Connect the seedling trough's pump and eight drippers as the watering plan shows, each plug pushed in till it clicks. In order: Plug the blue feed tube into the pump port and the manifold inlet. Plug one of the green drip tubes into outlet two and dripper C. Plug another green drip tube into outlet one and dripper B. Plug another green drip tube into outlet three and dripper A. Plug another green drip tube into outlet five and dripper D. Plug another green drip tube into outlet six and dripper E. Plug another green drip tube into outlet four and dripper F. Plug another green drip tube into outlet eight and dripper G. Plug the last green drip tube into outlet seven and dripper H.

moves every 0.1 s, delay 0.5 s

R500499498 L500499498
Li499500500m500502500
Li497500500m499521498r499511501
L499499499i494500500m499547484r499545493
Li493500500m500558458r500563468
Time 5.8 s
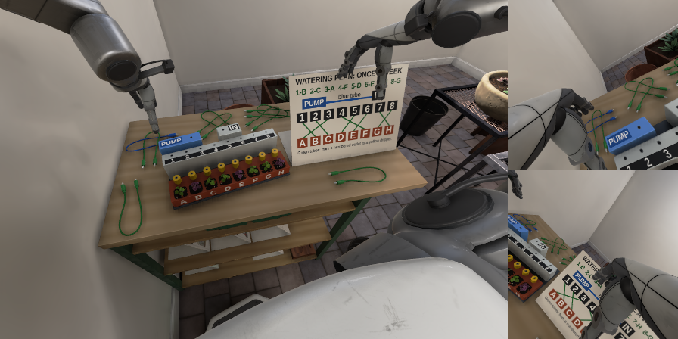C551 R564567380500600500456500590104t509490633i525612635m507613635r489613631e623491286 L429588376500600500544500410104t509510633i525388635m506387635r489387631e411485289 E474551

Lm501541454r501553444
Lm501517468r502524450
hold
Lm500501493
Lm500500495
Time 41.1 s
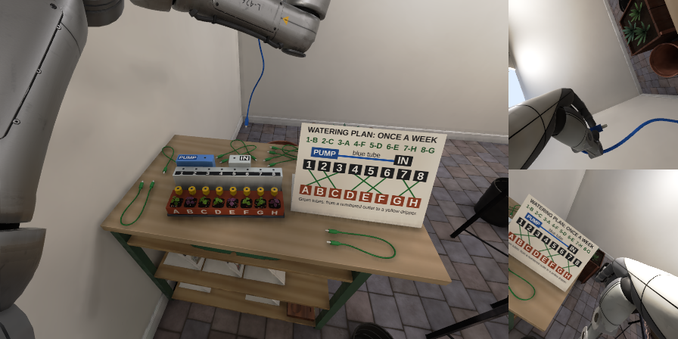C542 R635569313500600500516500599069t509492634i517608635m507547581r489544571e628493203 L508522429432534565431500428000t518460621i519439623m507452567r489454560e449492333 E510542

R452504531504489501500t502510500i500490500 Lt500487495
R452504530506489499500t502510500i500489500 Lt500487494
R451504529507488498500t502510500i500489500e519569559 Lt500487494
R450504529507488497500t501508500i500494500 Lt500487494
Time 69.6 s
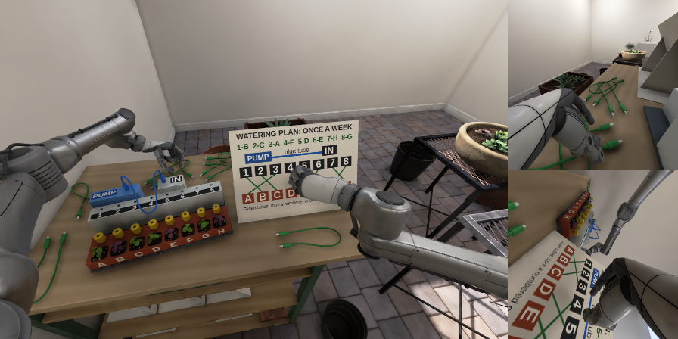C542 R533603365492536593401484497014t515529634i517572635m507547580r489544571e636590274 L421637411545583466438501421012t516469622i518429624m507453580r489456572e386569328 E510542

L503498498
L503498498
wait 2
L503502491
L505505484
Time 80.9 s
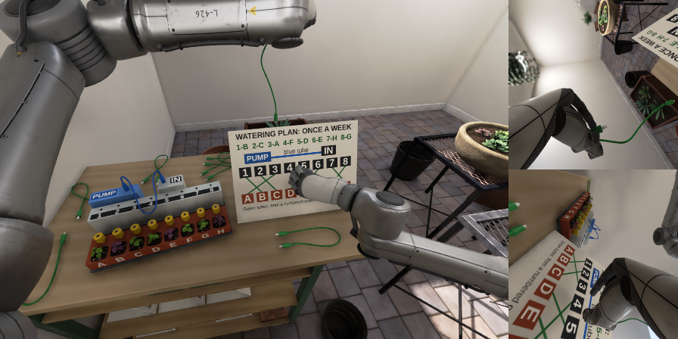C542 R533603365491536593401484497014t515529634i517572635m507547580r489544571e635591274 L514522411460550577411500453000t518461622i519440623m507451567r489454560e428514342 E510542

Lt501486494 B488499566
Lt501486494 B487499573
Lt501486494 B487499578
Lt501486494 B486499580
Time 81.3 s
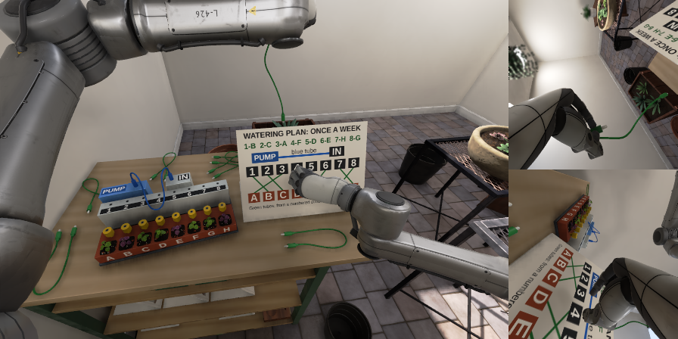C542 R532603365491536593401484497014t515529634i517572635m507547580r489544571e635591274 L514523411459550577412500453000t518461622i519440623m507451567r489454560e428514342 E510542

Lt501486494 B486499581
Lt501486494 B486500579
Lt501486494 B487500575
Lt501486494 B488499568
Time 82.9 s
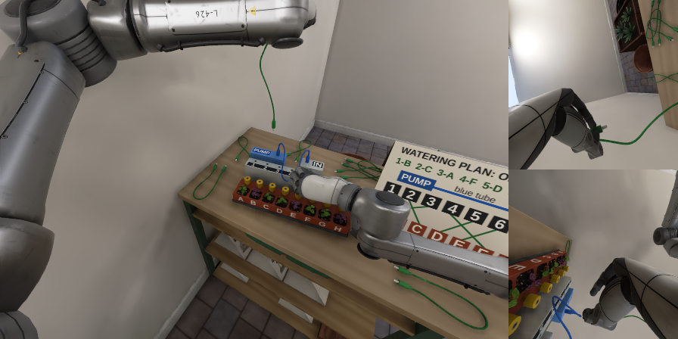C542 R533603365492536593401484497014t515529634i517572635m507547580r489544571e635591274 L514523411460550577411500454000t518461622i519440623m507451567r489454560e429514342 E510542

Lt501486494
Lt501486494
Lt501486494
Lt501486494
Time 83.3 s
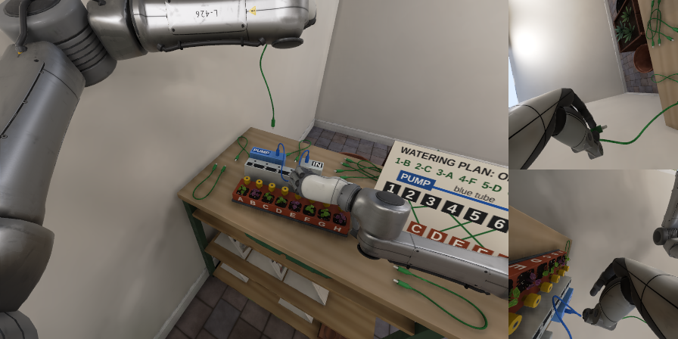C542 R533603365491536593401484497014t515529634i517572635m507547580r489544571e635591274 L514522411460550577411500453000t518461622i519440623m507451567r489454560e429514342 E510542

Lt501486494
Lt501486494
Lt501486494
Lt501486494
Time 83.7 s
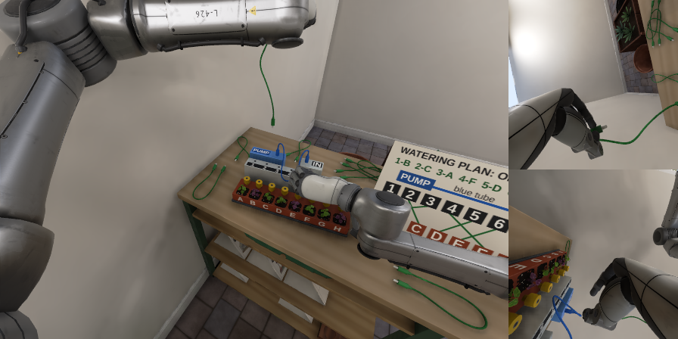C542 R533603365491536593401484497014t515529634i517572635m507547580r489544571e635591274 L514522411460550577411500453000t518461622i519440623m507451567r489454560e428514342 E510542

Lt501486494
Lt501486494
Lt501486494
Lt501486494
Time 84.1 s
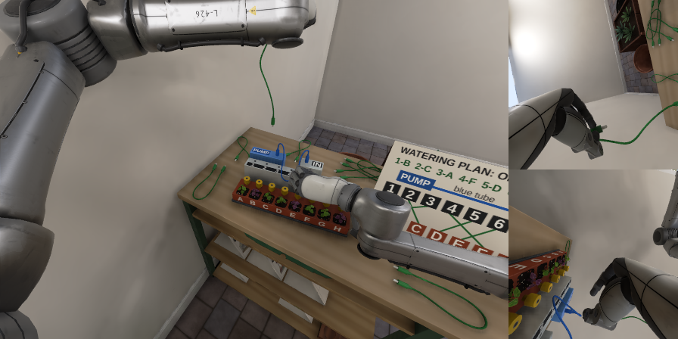C542 R533603365491536593401484497014t515529634i517572635m507547580r489544571e635591274 L514522411460550577411500453000t518461622i519440623m507451567r489454560e428514342 E510542

Lt501486494
Lt501486494
Lt501486494
Lt501486494
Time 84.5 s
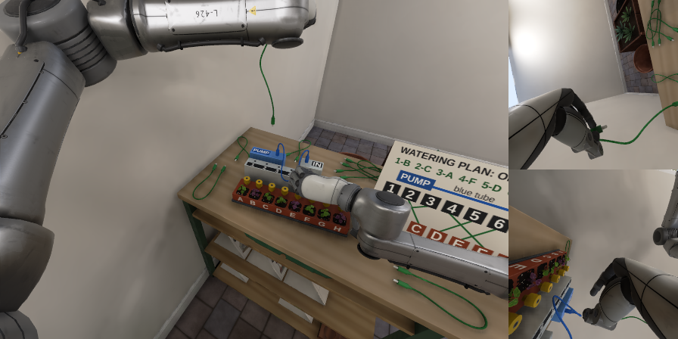C542 R533603365491536593401484497014t515529634i517572635m507547580r489544571e635591274 L514522411460550577411500453000t518461622i519440623m507451567r489454560e428514342 E510542

Lt501486494
Lt501486494
Lt501486494
Lt501486494
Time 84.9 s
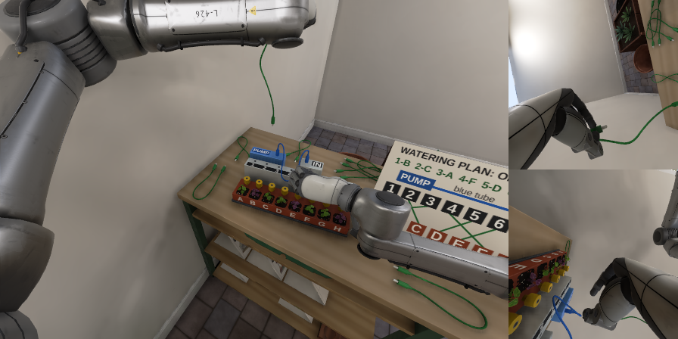C542 R533603365491536593401484497014t515529634i517572635m507547580r489544571e635591274 L514522411460550577411500453000t518461622i519440623m507451567r489454560e428514342 E510542

Lt501486494
Lt501486494
Lt501486494i502511494
R498497501499501500500t500498500i500502500 Lt501486494
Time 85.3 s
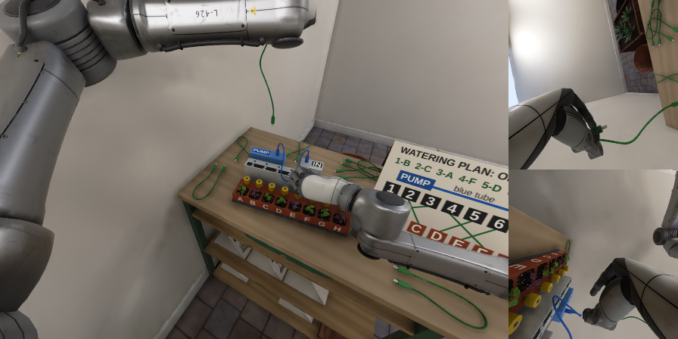C542 R533603365491536593401484497014t515529634i517572635m507547580r489544571e635591274 L514522411460550577411500453000t518461622i519440623m507451567r489454560e428514342 E510542

R495491509497503501500 Lt501486494
R491484519495506501500t500499500 Lt501486494
R487480531493509501500 Lt501486494
R484480540492512500500 Lt501486494
R480481546491514500500 Lt501486494
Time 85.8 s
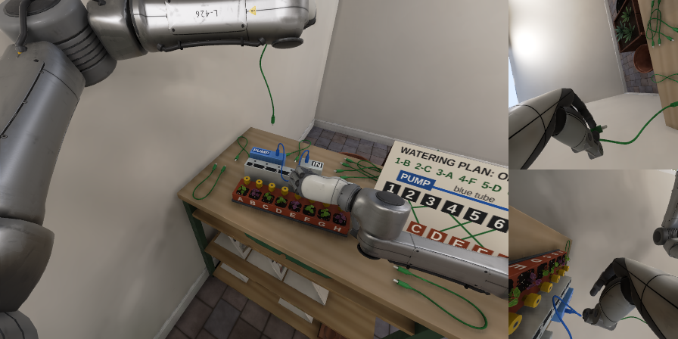C542 R533603365492536593401484497014t515529634i517572635m507547580r489544571e635591274 L514522411460550577411500453000t518461622i519440623m507451567r489454560e428514342 E510542

R476482548491515500500 Lt501486494
R472482547491515499500 Lt501486494
R469481545491515498500 Lt501486494
R468479543491516497500e443468547 Lt501486494
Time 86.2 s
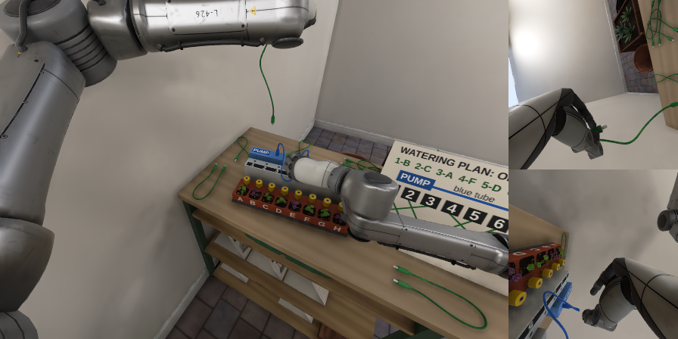C542 R529597375500543590402482508017t515528634i517574635m507547580r489544571e631585285 L514522411460550577411500453000t518461622i519440623m507451567r489454560e428514343 E510542

R469478539491515497500 Lt501486494
R472478533493513497500 Lt501486494
R480481527495511497500 Lt501486494
R491486522497508498500 Lt501486494
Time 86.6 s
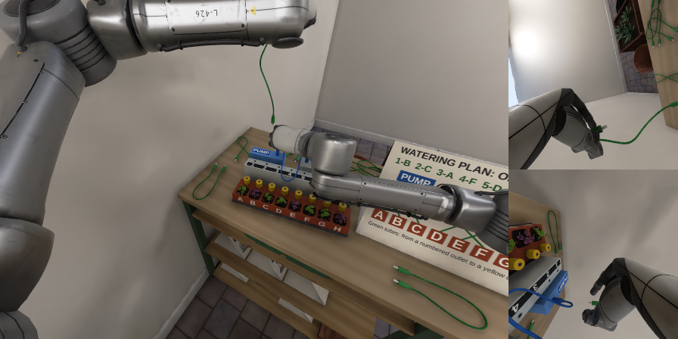C542 R520591394518554582406486530017t515528634i517574635m507547580r489544571e616576306 L514522411460550577412500453000t518461622i519440623m507451567r489454560e429514342 E510542

R500491517499505499500 Lt501486494
R503496509 Lt501486494
Lt501486494
R501498499 Lt501486494
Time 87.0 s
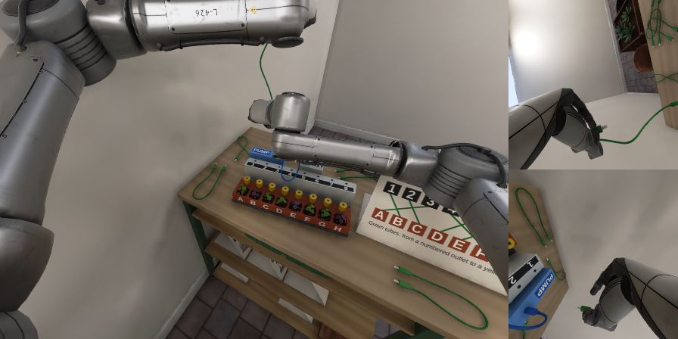C542 R509584409536562570413494550017t515528634i517574635m507547580r489544571e593563322 L514522411460550577412500453000t518461622i519440623m507451567r489454560e429513342 E510542

Lt501486494
R501499499500500500500 Lt501486494
Lt501486494
R502505501 Lt501486494
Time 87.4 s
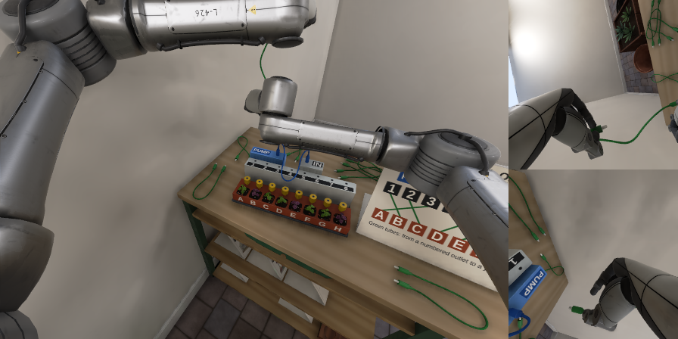C542 R509581415541563566417497555017t515528634i517574635m507547580r489544571e585559326 L514522411460550577411500453000t518461622i519440623m507451567r489454560e429513342 E510542

R503512503 Lt501486494
R505517506501500500500 Lt501486494
R507517509 Lt501486494
R509513512501500500500 Lt501486494
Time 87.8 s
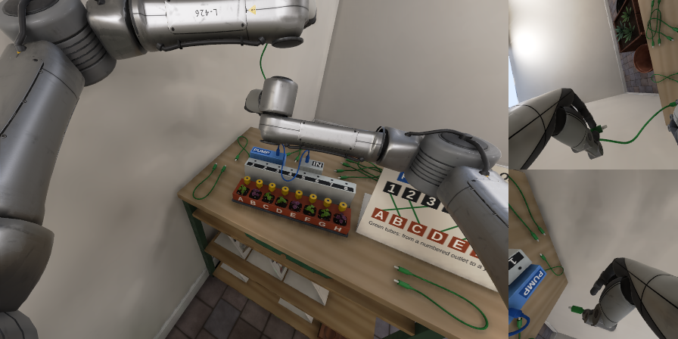C542 R509581416541563566417497555017t515528634i517574635m507547580r489544571e585559326 L514522411460550577411500453000t518461622i519440623m507451567r489454560e429514342 E510542

R510507513502499500500 Lt501486494
R509503511 Lt501486494
R508500509501500500500 Lt501486494
R504498505 Lt501486494
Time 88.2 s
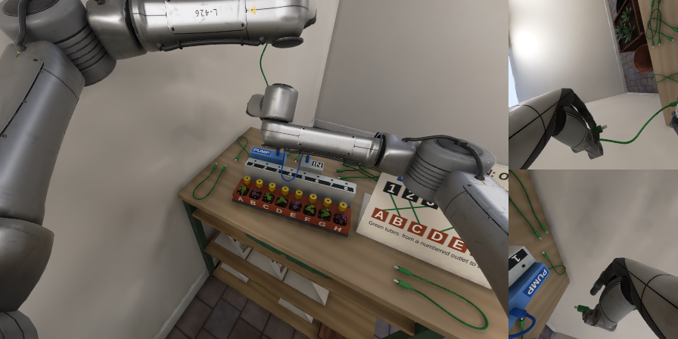C542 R510586418541563566417497555017t515528634i517574635m507547580r489544571e585561325 L514522411460550577411500453000t518461622i519440623m507451567r489454560e429514342 E510542

R502498501 Lt501486494
Lt501486494
Lt501486494
Lt501486494
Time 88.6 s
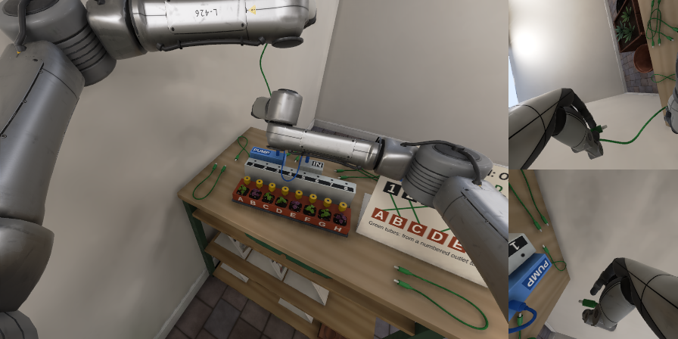C542 R514589423541562567416496555017t515528634i517574635m507547580r489544571e585564325 L514522411460550577411500453000t518461622i519440623m507451567r489454560e429514342 E510542

Lt501486494
Lt501486494
R501499498 Lt501486494
Lt501486494
Lt501486494
Lt501486494
Lt501486494
R500498499t500503500i499498500 Lt501486494
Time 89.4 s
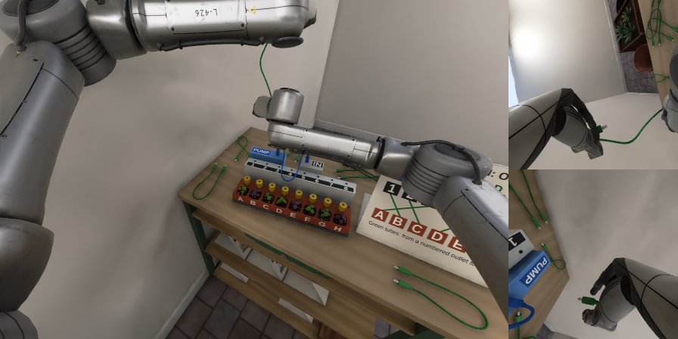C542 R515589424541561567417496555017t515528634i517574635m507547580r489544571e585564325 L514522411460550577411500453000t518461622i519440623m507451567r489454560e429514342 E510542

R499498500t501506500i500495500 Lt501486494
Ri500495500 Lt501486494
Rt501505500i500494500 Lt501486494
Rt501504500i500495500 Lt501486494
Rt501504500i501494500 Lt501486494
Rt501504500i501494500 Lt501486494
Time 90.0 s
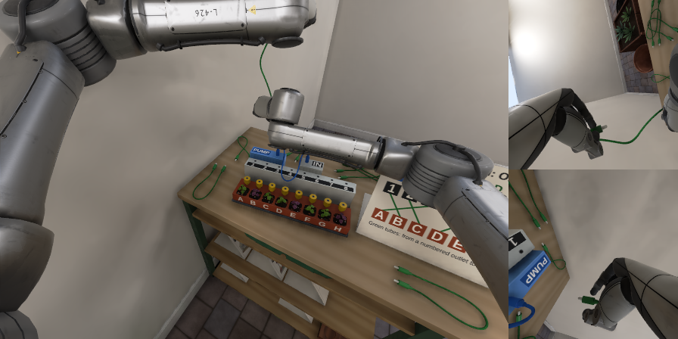C542 R515589424541561567417496555015t515529634i516573636m507547580r489544571e585564325 L514522411460550577411500453000t518461622i519440623m507451567r489454560e429514342 E510542

Rt501504500i501494500 Lt501486494
Rt500502499i500497499 Lt501486494
Rt502519493i503481492m500500498r500500498 Lt501486494
Rt504534484i506467482m500500496r500500497 Lt500486494
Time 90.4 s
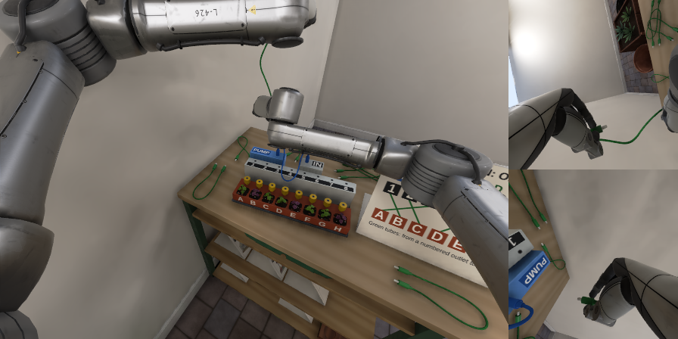C542 R515589425541561567417496555005t516536634i517566636m507547580r489544571e585564325 L514522411460550577411500453000t518461622i519440623m507451567r489454560e429514342 E510542

Rt506542477i509460475r500500497 Lt500486494
Rt505540479i508462477r500500498 Lt500486494
Rt503526488i505474487m500500501r499500500 Lt500486494
Rt500505498i501495497m500500502r500500502 Lt500486494
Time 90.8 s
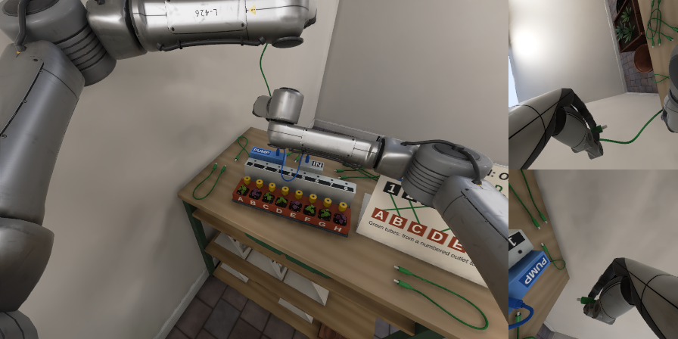C542 R515589425541561567417496555001t516537634i517562636m507547580r489544571e585564325 L514522411460550577411500453000t518461622i519440623m507451567r489454560e429514342 E510542

Rt499493500i499508500m500500502r500500503 Lt500486494
Rt499492501i499509501m500500502 Lt500486494
Rt499492501i499509501m500500502 Lt500486494
Rt499496501i499504501 Lt500486494
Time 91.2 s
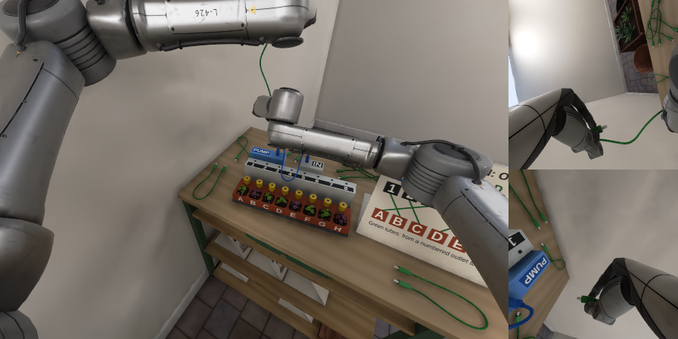C542 R515589425541561567417496555000t517540633i517561635m507547576r489544568e585564325 L514522411460550577411500453000t518461622i519440623m507451567r489454560e429514342 E510542

Rt500499500i499500500 Lt500486494
Rt500501500i500499500 Lt500486494
Lt500486494
Lt500486494
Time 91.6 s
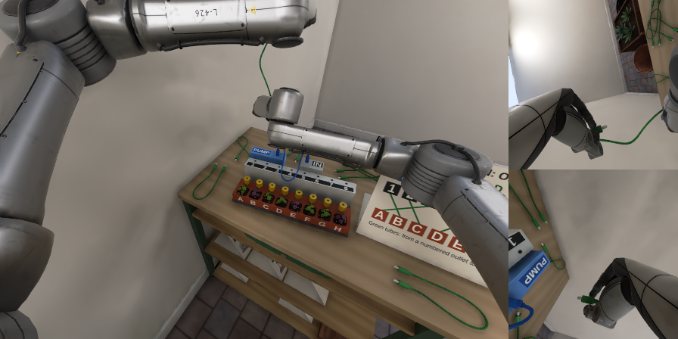C542 R515589425541561567417496555008t516533634i517568635m507547579r489544571e585564325 L514522411460550577411500453000t518461622i519440623m507451567r489454560e429514342 E510542

Lt500486494
Lt500486494
Lt500486494
Lt500486494
Lt500486494
Lt500486494
Lt500486494
Lt500486494
Rt500502500i500497500 Lt500486494
R499499498t501505500i501494500 Lt500486494
R498499497 Lt500486494
Rt501505500i501494500 Lt500486494
Rt500504500i500494500 Lt500486494
Rt500501499i500496499 Lt500486494
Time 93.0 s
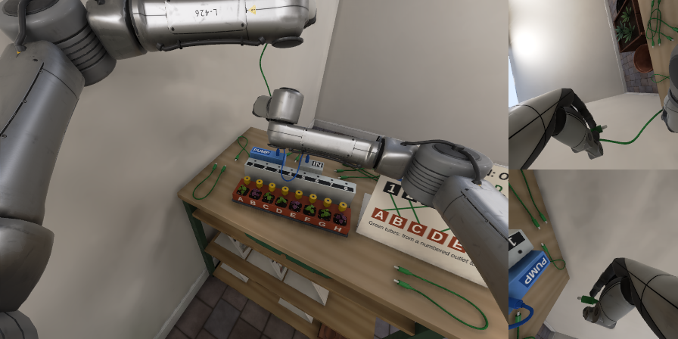C542 R515589425541561567417496555010t515532634i516570636m507547580r489544571e585564325 L514522411460550577411500453000t518461622i519440623m507451567r489454560e429514342 E510542

Rt502518493i503481492m500500498r500500499 Lt500486494
Rt504534484i507468482m500500496r500500497 Lt500486494
Rt506543477i509462476 Lt500486494
Rt505541478m500500497r500500497 Lt500486494
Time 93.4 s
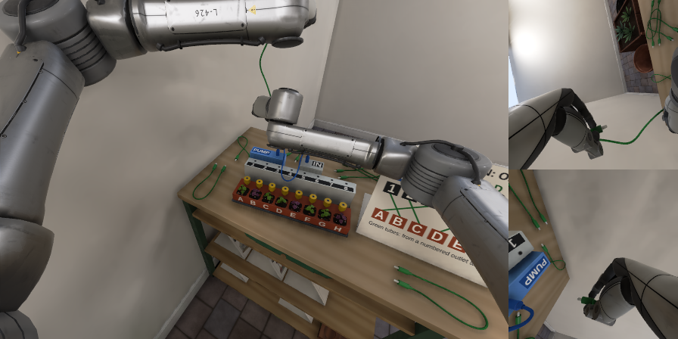C542 R514589424541561567417496555003t516537634i517564636m507547580r489544571e585564325 L514522411460550577411500453000t518461622i519440623m507451567r489454560e429514342 E510542

Rt505541478m500500497r500500497 Lt500486494
R500500497500499500500t505541478m500500497r500500497 L502501500499500501500t500486494
R500504492499496500500t505540478m500500497r500501497e506500498 L506509504497498503500t500486494
R499510486499493500500t505540478i508462476m500500497r500501497e512501496 L512518509495497506500t500486494
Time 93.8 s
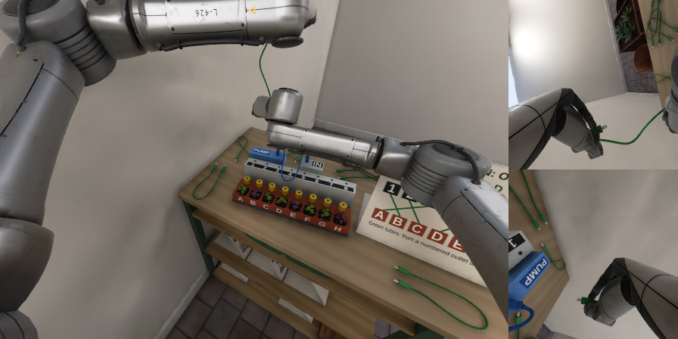C542 R514589424541561567417496555000t516538634i517560635m507547578r489544570e585564325 L514522411460550577411500453000t518461622i519440623m507451567r489454560e429514342 E510542

R500518480498490501500t505540478m500500497r500501497e517508493 L519528515494497508500t500485494i502512494
R500526476497488501500t505540478m500500497r500501497 L521535519495497509500t500485494
R500532473497487501500t505539479i508461476m500500497 L516542520498499507500t501482492i503515492
R498533473497487502500t505539479m500501498r500501498 L507546519502501503500t502479490i504518490
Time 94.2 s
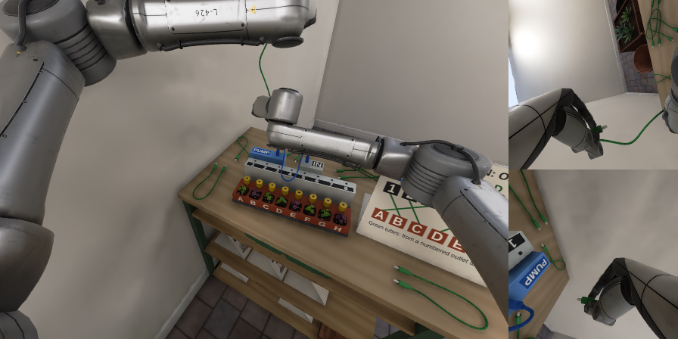C542 R514589424541561567416496555000t517539633i517561635m507547574r489544566e585564325 L515522411459550576411499453000t518461622i519440623m507451567r489454560e429513342 E510542

R496527475497487501500t505539479m500501498r500501499 L496546517505503497500t502476488i504520487
R494519478498489501500t505539479 L488542514506504493500t503474486i505523485
R494513481498491501500t505539479 L485535510505504491500t503471484i506525482e476531505
R495511485499492500500t505539479 L487528507504503492500t503471484
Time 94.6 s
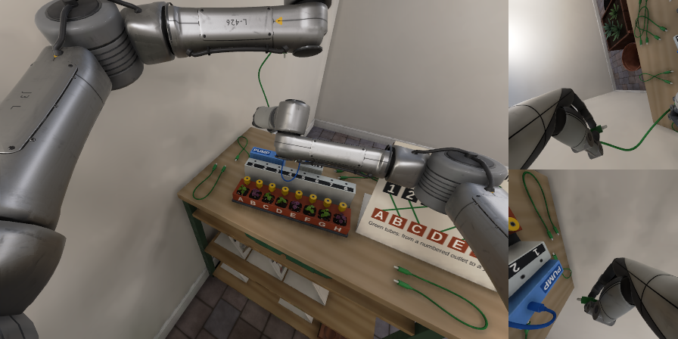C542 R513596417531563571410497543000t517539633i518561635m507547570r489545562e592567322 L520534417451551570415487450000t518461622i519440623m507451567r489454560e441516344 E510542

R497512491499495500500t505539479 L492520504503501494500t503471484
R498513495500497500500t505539479 L496514502t502476488i505521487r500499499
R500508497t505539479 L499506500501501499500t501482491i503516491m500499498r500499498
R500502498t505539479 Lt500486494i502511494m500500499r500499499
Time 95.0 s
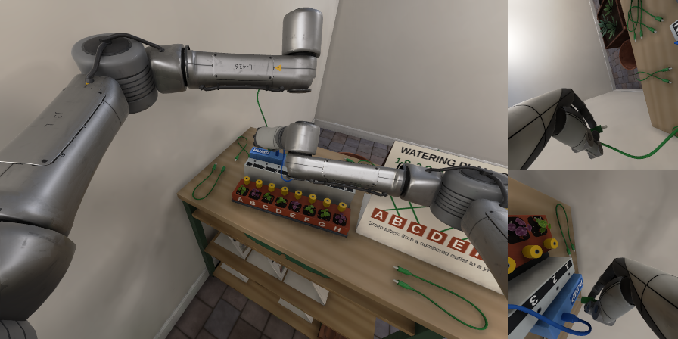C542 R511608407518566573404496527000t517539633i518561635m507548568r489546560e599573317 L520552425453549574413490451000t518461622i520440624m507451567r489454560e439529347 E510542

Rt505539479 Lt500486494
Rt505539479 Lt500486494r500500501
Rt505539479 Lt500486494m500500501
Rt504539479 Lt500486494r500501501
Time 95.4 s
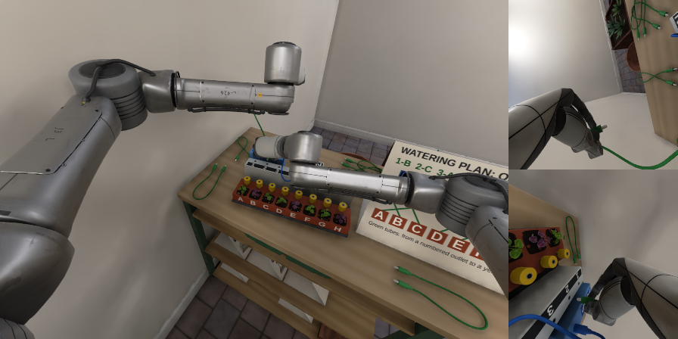C542 R510613403512567573402496519000t517539633i518561635m507548568r489546560e602576315 L517561428459550577412499453000t518461622i519440623m507451567r489453560e433537348 E510542

Rt504539479 Lt500486494
Rt504539479 Lt500486494
Rt504539479 Lt500486494
Rt504539479 Lt500486494
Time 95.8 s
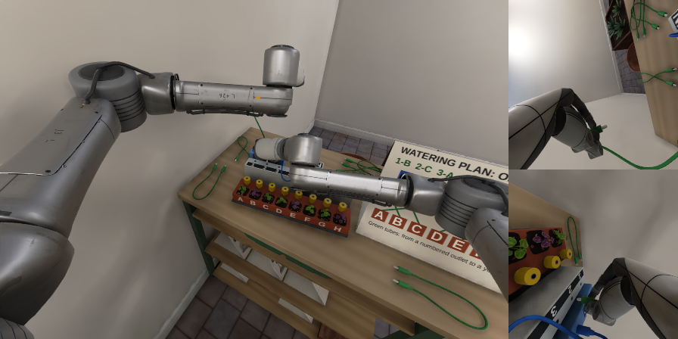C542 R510614403512567574402496519000t517539633i518561635m507548568r489546560e602576315 L517562428460549577411500454000t518461622i519440623m507451566r489453559e432538348 E510542

R500501499500500501500t504539479 Lt500486494
R501505499500500502500t504539479 Lt500486494
R501506499t504539479 Lt500486494
R500505499t504539479 Lt500486494
R500504499t504539479 Lt500486494
R500504499t504539479 Lt500486494
R500504499t504539479 Lt500486494
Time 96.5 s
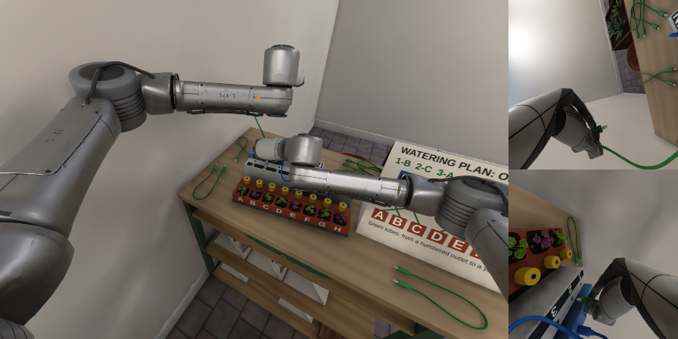C542 R510615403511567573402495519000t517539633i518561635m507548568r489546560e602576315 L517562428460549577411500454000t518461622i519440623m507451567r489453560e432538348 E510542

R500504499t504539479 Lt500486494
Rt504539479 Lt500486494
Rt504539479 Lt500486494
R500502499t504539479 Lt500486494
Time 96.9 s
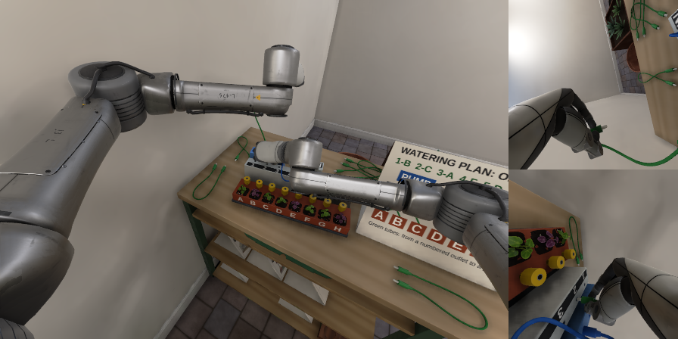C542 R510617403510567573402494519000t517539633i518561635m507548568r489546560e602579314 L517562428460549577411500454000t518461622i519440623m507451567r489453560e432538348 E510542

Rt504539479 Lt500486494
R500502499t504539479 Lt500486494
R500503499t504539479 Lt500486494
R500505499t504539479 Lt500486494
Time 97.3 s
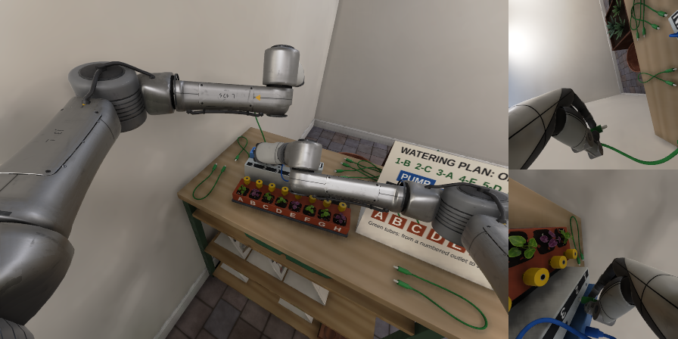C542 R510618403510567574402494519000t517539633i518561635m507548568r489546560e601580314 L517562428460549577411500454000t518461622i519440623m507451567r489453560e432538348 E510542

R500507500t504539479 Lt500486494
R500508500t504539479 Lt500486494
R500509500t504539479 Lt500486494
R500510500t504539479 Lt500486494
R500510500t504539479 Lt500486494
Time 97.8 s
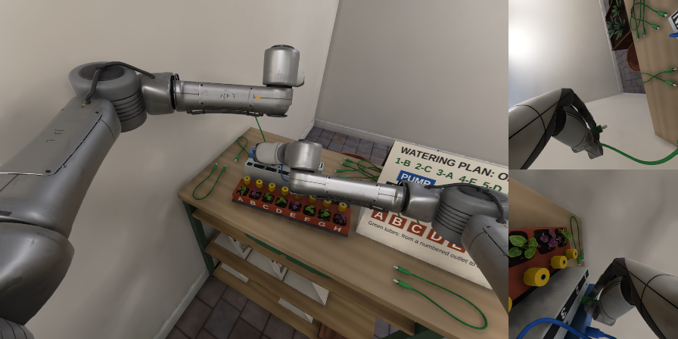C542 R510619403510567574402494519000t517539633i518561635m507548568r489546560e601580314 L517562428460549577411500454000t518461622i519440623m507451567r489453560e432538348 E510542

Rt504539479 Lt500486494
Rt504539479 Lt500486494
Rt504539479 Lt500486494
Rt503534483i507466480 Lt500486494
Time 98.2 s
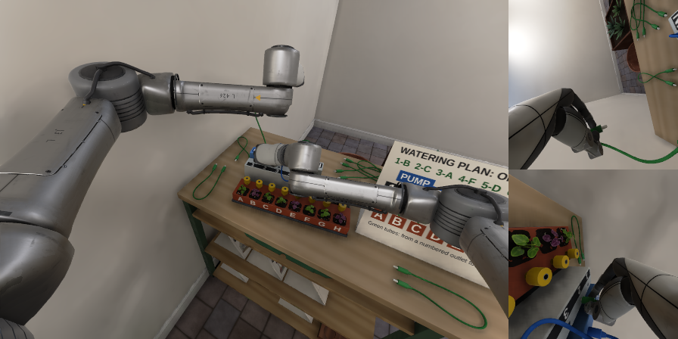C542 R510620404510567574402494519000t517539633i517561635m507548568r489546560e601581314 L517562428460549577411500454000t518461622i519440623m507451567r489453560e432538349 E510542

R500505500t501515495i503484494 Lt500486494
R500503500t500499500i500501500 Lt500486494
R500502500 Lt500486494
R500501500 Lt500486494
R500498500t500500499i500500499 Lt500486494
Rt500499500i500502500 Lt500486494
Rt499495500i499506500m500500502r500499502 Lt500486494
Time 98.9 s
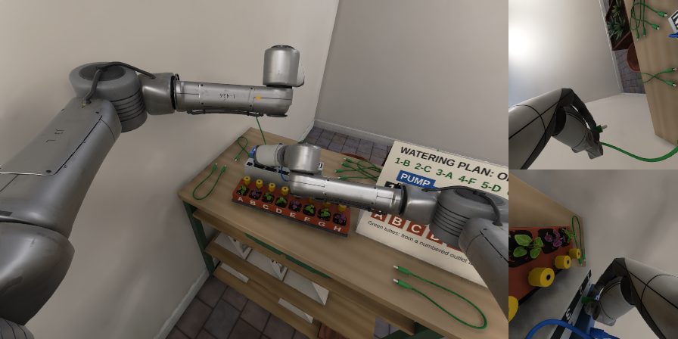C542 R510620404510567574402494519000t517538633i518561635m507548568r489546560e601582314 L517562428460549577411500454000t518461622i519440623m507451567r489453560e432538349 E510542

R499498498t499491500i499509500m500499505r500499506 Lt500486494
R498497490t499493500i499507500r500499506 Lt500486494
R497496479t499497501m499499507r500499506 L500500498499499501500t500486494
R496494467m499500505r500499505 L502500494499498505500t500486494
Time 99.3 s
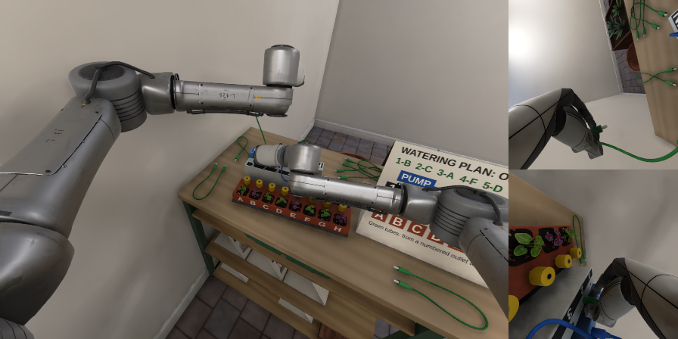C542 R510621403511567573402495519003t516537633i517563635m507548568r489546560e601582313 L517562428460549577411500454000t518461622i519440623m507451567r489453560e432538348 E510542

R495492458m499501504r500498504e512505491 L505500489499497508500t500486494
R493491451m500500502r500499503e511505491 L507500485498496512500t500486494
R493491447m500500502e510506491 L506498482498495514500t500485493i502513493
R497490452499499501500m500500502 L505497477498494516500t500482491i503516491
